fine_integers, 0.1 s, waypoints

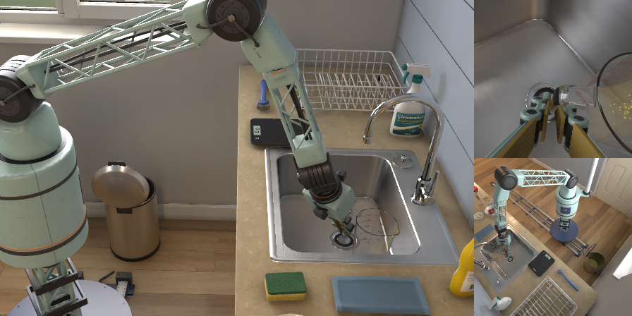R 781 -546 812, 49 5 -87, 19 -98 5, 9. Base. Camera -207 -1402 1954, 46 68 -58, 84 -55 2
78080,-54621,81236,-30193,-3172,-8044,927,0,0,0

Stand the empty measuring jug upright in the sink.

78124,-54669,80235,-30094,-3182,-8067,6,-26,-36,6
